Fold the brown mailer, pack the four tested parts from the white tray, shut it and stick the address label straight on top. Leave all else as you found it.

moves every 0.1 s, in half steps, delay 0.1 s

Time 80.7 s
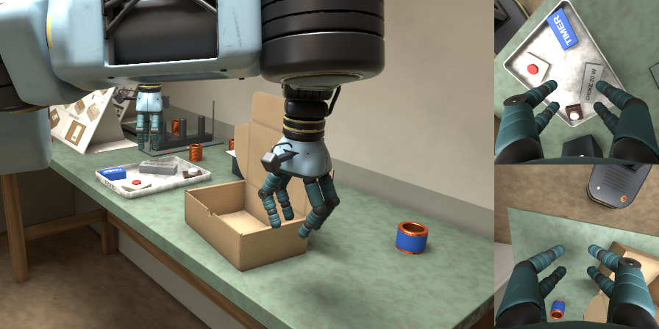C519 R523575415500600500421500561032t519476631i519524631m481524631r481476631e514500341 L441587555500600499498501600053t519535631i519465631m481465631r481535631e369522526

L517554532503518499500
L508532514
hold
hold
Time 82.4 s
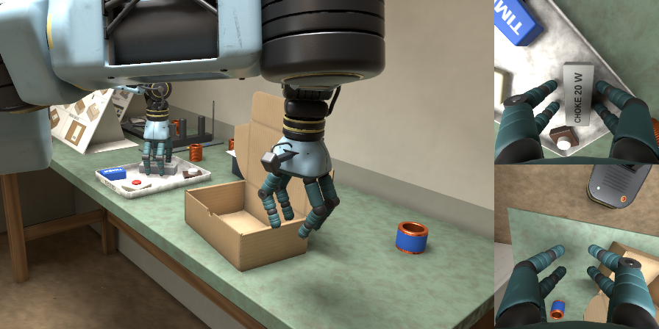C519 R523575415500600500421500561032t519476631i519524631m481524631r481476631e514500341 L443606561500600500509500600053t519535631i519465631m481465631r481535631e378531525

hold
Lt500495500i500505500m500505500r500495500
hold
Lt500495500i500505500m500505500r500495500
Lt500495500i500506500m500505500r500495500
Lt500495500i500506500m500505500r500495500
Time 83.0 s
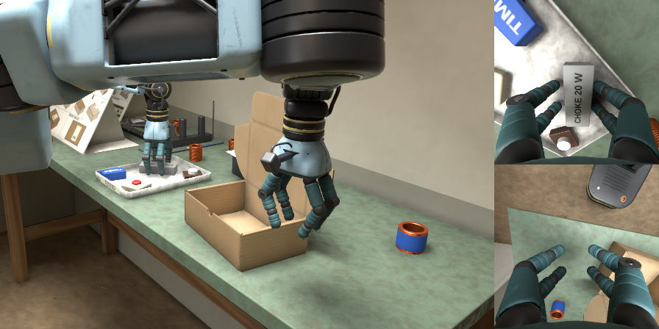C519 R523575415500600500421500561032t519476631i519524631m481524631r481476631e514500341 L443606561500600500509500600045t519530631i519469631m481469631r481531631e378531525

Lt500495500i500506500m500505500r500495500
Lt500501500i500506500m500505500r500494500
Lt500502500i500506500m500505500r500498500
Lt500496499i500505499m500504499r500495499
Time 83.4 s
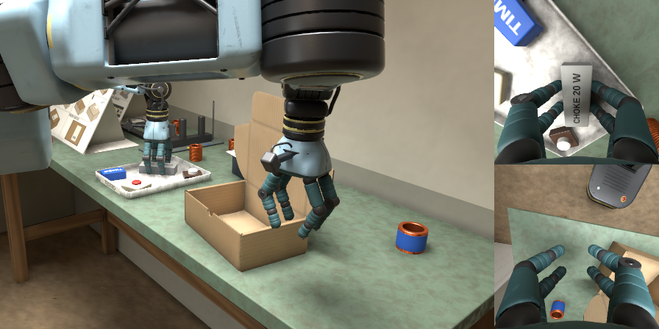C519 R523575415500600500421500561032t519476631i519524631m481524631r481476631e514500341 L443606561500600500509500600036t519526631i519474632m481474631r481526632e378531525

Lt500489498i500514496m500514496r500485496
Lt500483495i500523491m500522492r500476491
Lt500483494i500526489m500525490r500474490
L499486497
L499468497t500484495
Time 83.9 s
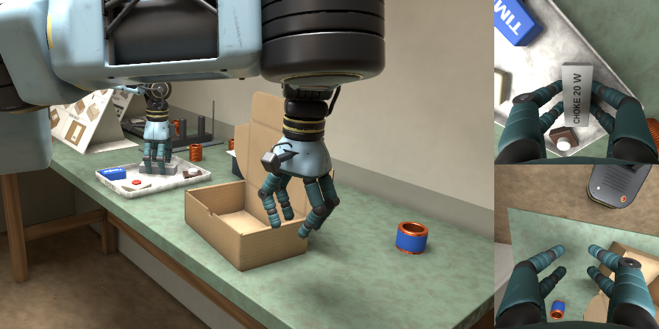C519 R523575415500600500421500561032t519476631i519524631m481524631r481476631e514500341 L443606561500600500509500600032t519525631i519476631m481476631r481525631e378531525

L502438494i500524490
L505410489500498500500
L520400465500494500500
L538414432500488500500i500525490
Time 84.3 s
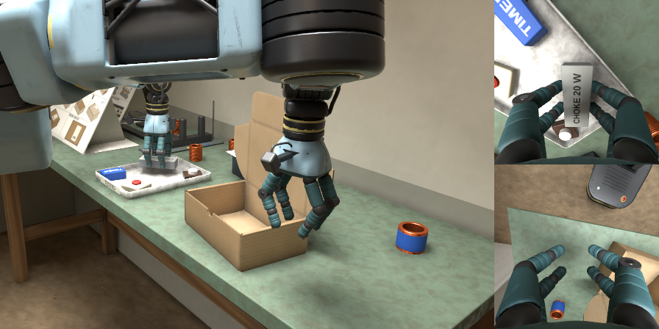C519 R523575415500600500421500561032t519476631i519524631m481524631r481476631e514500341 L444600560500600500509500600032t519525630i519476631m481476631r481525631e377529526

L560438398500482500500
L573460378500476500500
L579472368498474499500
L581478364498474499500
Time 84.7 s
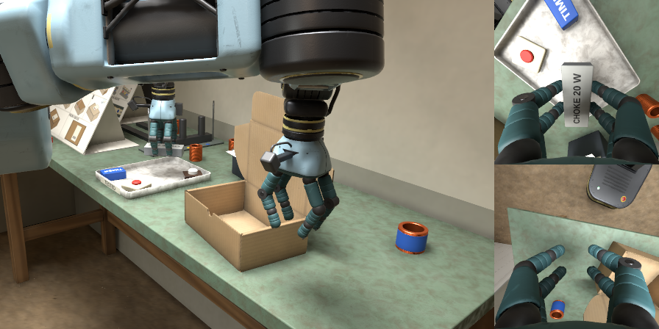C519 R523575415500600500421500561032t519476631i519524631m481524631r481476631e514500341 L451589549500600500501500600032t519525630i519476631m481476631r481525631e378527526

L582480363498474499500
L582482363500474500500
L582482363500474500500e587526486
L581482362500474500500
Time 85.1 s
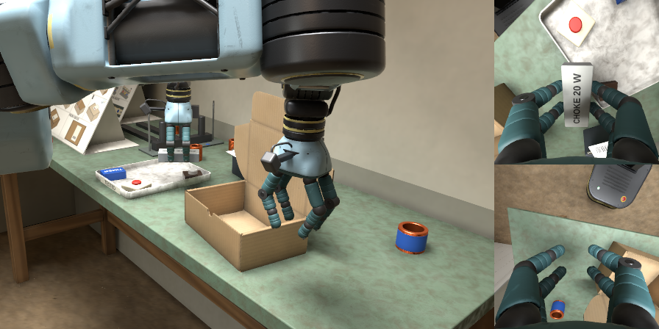C519 R523575415500600500421500561032t519476631i519524631m481524631r481476631e514500341 L463587529500600500487500599032t519525630i519476631m481476631r481525631e387532525

L580482363498474499500
L581482364498474499500
L581484369498474499500
L583486370498476499500
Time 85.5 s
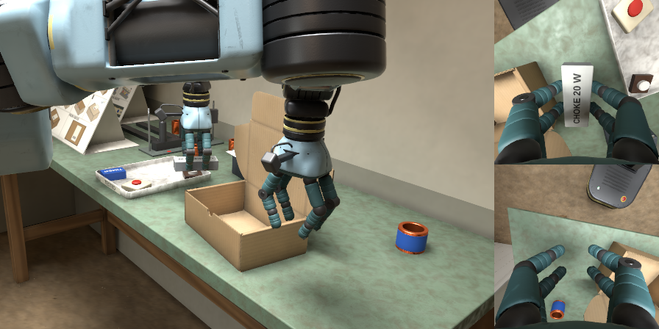C519 R523575415500600500421500561032t519476631i519524631m481524631r481476631e514500341 L476585509500600500474499596032t519525630i519476631m481476631r481525631e401535522

L584488375499476497500
L584490378501476498500
L585494381501476498500
L585496381500476500500
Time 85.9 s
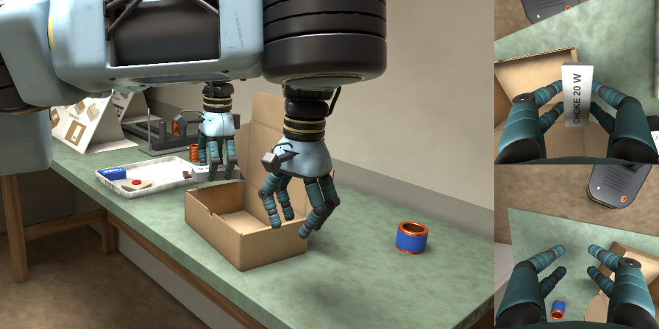C519 R523575415500600500421500561032t519476631i519524631m481524631r481476631e514500341 L489583490500600500461500592032t519525630i519476631m481476631r481525631e417538514

L581504391498478499500
L572522401498480499500
L554546426499484497500
L532568454
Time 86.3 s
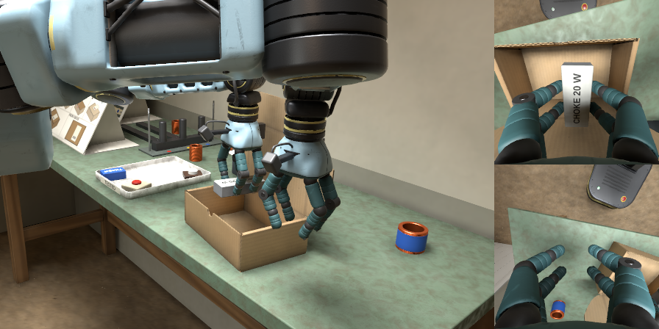C519 R523575415500600500421500561032t519476631i519524631m481524631r481476631e514500341 L502584473499600500451499587032t519525630i519476631m481476631r481525631e432538502

L514586478
L503594492
L498590499
L496574502
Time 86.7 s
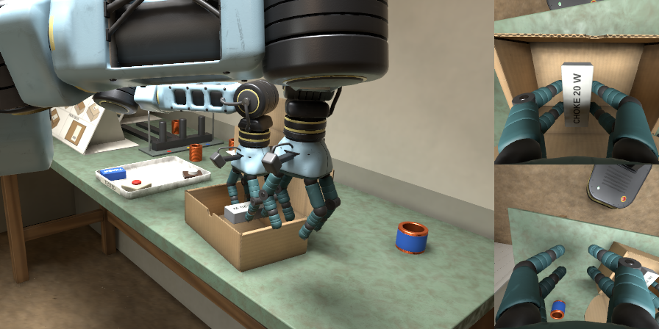C519 R523575415500600500421500561032t519476631i519524631m481524631r481476631e514500341 L506596467500600500447500585032t519525630i519476631m481476631r481525631e435542495

L496552502
L496528502
hold
hold
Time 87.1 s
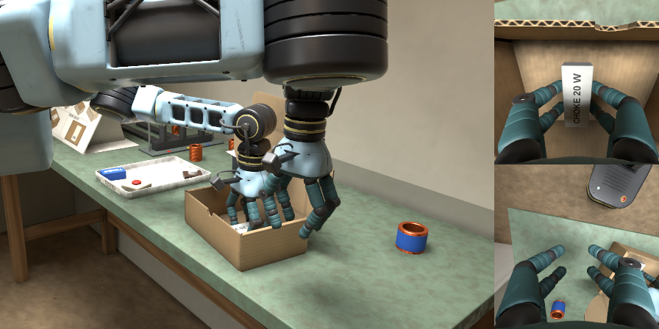C519 R523575415500600500421500561032t519476631i519524631m481524631r481476631e514500341 L506606467500600500447500585032t519525630i519476631m481476631r481525631e434545493

hold
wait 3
L496496502
L495496504
hold
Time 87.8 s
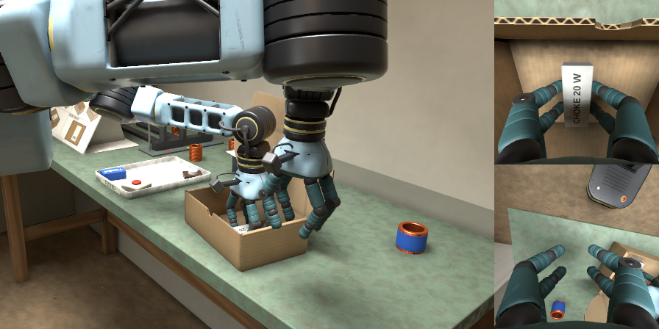C519 R523575415500600500421500561032t519476631i519524631m481524631r481476631e514500341 L506606467500600500447500585032t519525630i519476631m481476631r481525631e434545493

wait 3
L496498500t500492498i500513496m500513496r500487496
L496496500t500501500i500501500m500501500r500501500
Lt500502500i500498500m500498500r500502500
L497494501t500503500i500497500m500497500r500503500
L497492501
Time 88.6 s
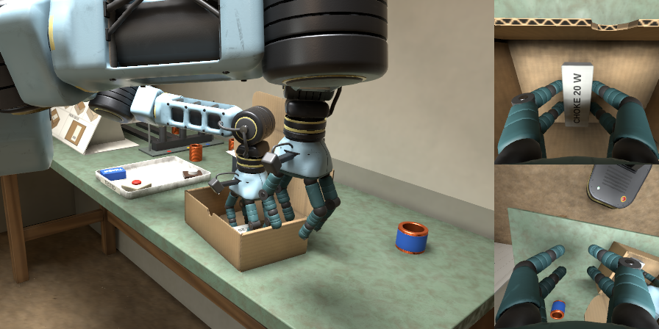C519 R523575415500600500421500561032t519476631i519524631m481524631r481476631e514500341 L506606467500600500447500585035t519527631i519475632m481475631r481527631e434545494

L497488501
L497460501i500497500m500498500r500501500
L497426501i500498500
L496396502
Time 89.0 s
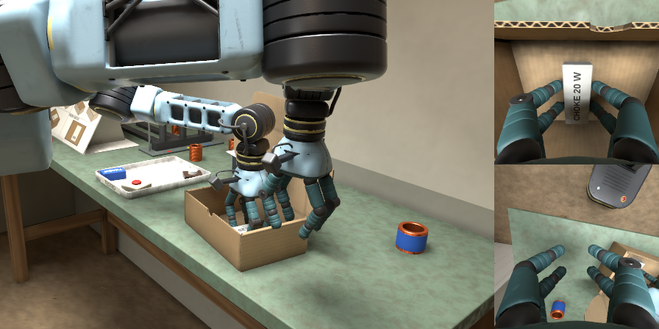C519 R523575415500600500421500561032t519476631i519524631m481524631r481476631e514500341 L506604467500600500447500585039t519528631i519472631m481473631r481528631e434545494

L487384509m500499500
L464398527
L435422551
L406452573t500501501
